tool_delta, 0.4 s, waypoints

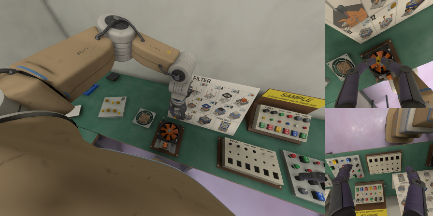R 440 333 -19, 0 100 0, -88 0 47, 126, tips 0 -74 146, 0 74 147. L 73 504 298, 5 100 5, 72 0 -69, 8, tips 0 11 146, 0 -13 146. Base. Head 28 55. Camera 645, 0 82 57, 100 0 0

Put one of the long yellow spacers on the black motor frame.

R500500500500500500500i500500500 L513535512499500508492t500490496i500515494 B500500500
